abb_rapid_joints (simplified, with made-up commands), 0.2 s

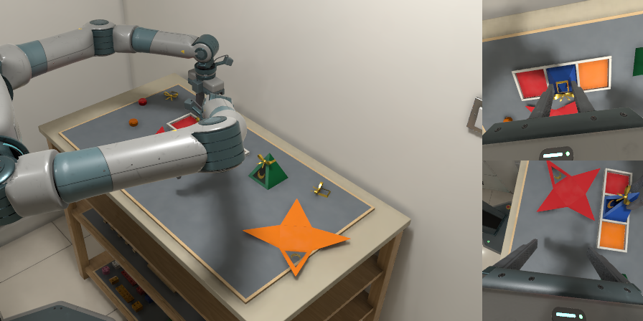R joints 100 17 -114 94 -66 51 -43, 583 47 102, -12 36 -93, 95 30 0, 128. L joints 81 37 -82 79 -98 91 59, 704 270 92, -1 0 -100, 29 -96 0, 44. Torso joints 690. Base. Camera 148 -1164 1115, 34 71 -61, 91 -42 2
T_ROB_R: MoveAbsJ [99.6,17.2,-113.8,93.6,-65.7,51.5,-42.8], v10, fine, tool0;
T_ROB_R: g_MoveTo 128.0;
T_ROB_L: MoveAbsJ [80.6,36.7,-81.5,79.3,-97.9,91.5,58.9], v10, fine, tool0;
T_ROB_L: g_MoveTo 44.3;
Set_torso [689.7];
Set_base [0.0,0.0,0.0];

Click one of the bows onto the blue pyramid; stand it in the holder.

T_ROB_R: MoveAbsJ [99.9,17.1,-114.0,93.8,-66.1,51.3,-42.4], v10, fine, tool0;
T_ROB_L: MoveAbsJ [80.7,36.8,-81.4,79.4,-97.8,91.6,58.9], v10, fine, tool0;
Set_base [0.0,0.2,0.0];
